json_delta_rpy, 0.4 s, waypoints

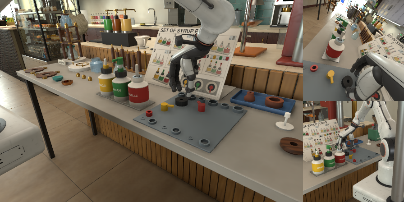R 651 -247 59, 0 0 -100, 50 86 0, 57, tips 21 27 176, 33 106 178, 9 105 178, -14 57 94, -30 55 84. Base. Camera 19 -576 338, 73 55 -41, 59 -81 -4

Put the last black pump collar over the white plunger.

{"arm": {"position": {"x": 0.0, "y": 1.0, "z": -35.1}, "rotation": {"roll": -0.5, "pitch": -0.2, "yaw": 0.6}, "thumb": {"thumb_x": 0.2, "thumb_y": 0.3, "thumb_z": 0.0}, "middle": {"middle_x": 0.0, "middle_y": 0.3, "middle_z": -0.1}, "ring": {"ring_x": -0.1, "ring_y": -0.2, "ring_z": -0.4}, "little": {"little_x": 0.9, "little_y": 0.0, "little_z": -0.7}}}
